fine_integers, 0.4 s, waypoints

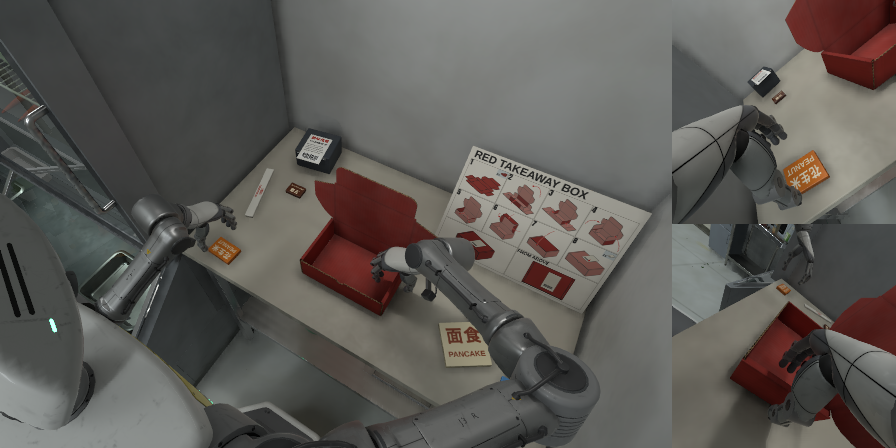R 602 -150 868, 0 0 -100, -1 100 0, 59, tips 12 13 134, 25 88 135, 7 89 135, -12 89 131. L 472 316 887, 0 -1 -100, -100 7 0, 78, tips 11 -4 134, 25 -98 135, 6 -98 135, -12 -98 132. Base. Camera 119 -300 1827, 48 32 -82, 53 -85 -2
60223,-14953,86775,-84,31379,-60,5925,1239,1285,13402,2528,8808,13542,653,8853,13538,-1186,8864,13124,47170,31621,88670,21411,-22937,60,7793,1092,-379,13399,2483,-9803,13511,638,-9782,13491,-1179,-9836,13168,0,0,0

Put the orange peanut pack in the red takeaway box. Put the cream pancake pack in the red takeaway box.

59124,-14986,92525,-84,31376,-61,5934,1225,1300,13403,2525,8829,13543,648,8806,13544,-1182,8883,13125,47140,31618,88688,21413,-22939,65,7786,1074,-383,13401,2474,-9832,13518,635,-9716,13508,-1175,-9765,13164,-4,4,-1
